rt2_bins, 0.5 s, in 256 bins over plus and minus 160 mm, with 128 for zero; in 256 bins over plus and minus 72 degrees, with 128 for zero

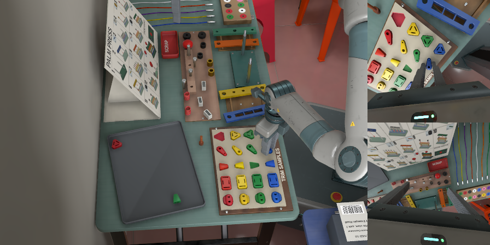R 597 85 977, 0 0 -100, 0 -100 0, 128. L 215 390 745, 0 0 -100, -40 -91 0, 23. Camera 170 1288 2029, 21 -57 -80, -95 -32 -2

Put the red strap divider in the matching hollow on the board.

0 128 128 128 128 128 128 0 141 132 161 128 129 133 209
